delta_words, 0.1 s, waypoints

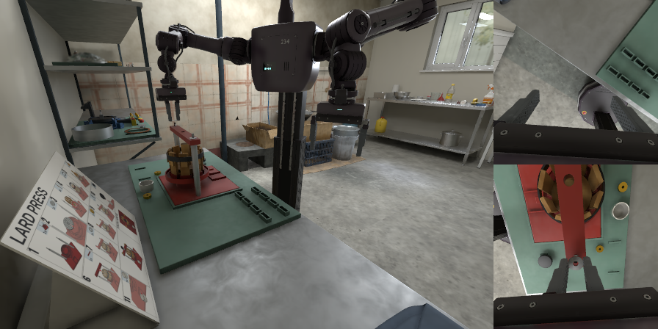R -307 164 966, 1 100 -1, -86 0 -52, 22. L 241 186 597, 0 100 0, -87 0 49, 110. Base. Camera 451, 0 36 93, 100 0 0

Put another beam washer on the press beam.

R down 10 away 1 tipaway 1 close 22 L left 1 tipaway 0 B500500500
